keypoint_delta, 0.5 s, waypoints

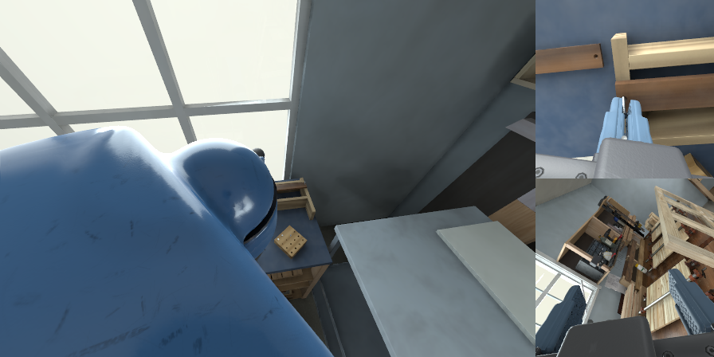R 482 93 -685, 40 1 -92, -67 69 -28, 94. L -52 776 693, 0 100 0, 99 0 -14, 7. Base. Head 62 46. Camera 1762, 0 72 69, 100 0 0

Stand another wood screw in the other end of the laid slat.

R500500501 L499505500511499499489499502 B500500500
